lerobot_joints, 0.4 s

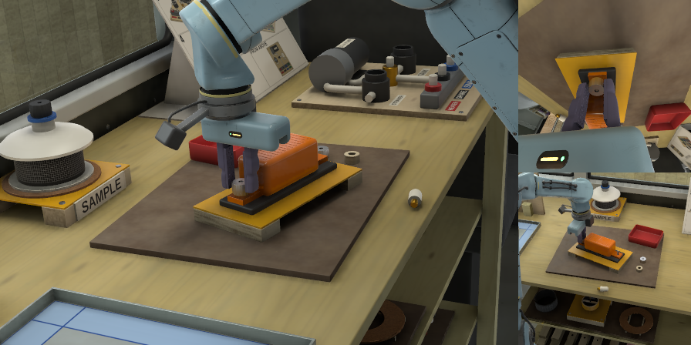R joints -26 32 -46 96 4 74 49, 564 -47 929, 1 0 -100, 99 -11 1, 23. Torso joints 395. Camera 97 807 1331, 42 -83 -38, -90 -43 -6
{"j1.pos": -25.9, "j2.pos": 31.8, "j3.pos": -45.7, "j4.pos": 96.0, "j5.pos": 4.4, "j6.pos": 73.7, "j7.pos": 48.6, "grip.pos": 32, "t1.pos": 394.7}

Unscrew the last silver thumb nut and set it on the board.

{"j1.pos": -22.3, "j2.pos": 29.3, "j3.pos": -38.7, "j4.pos": 96.4, "j5.pos": 0.6, "j6.pos": 71.8, "j7.pos": 30.1, "grip.pos": 24, "t1.pos": 394.6}
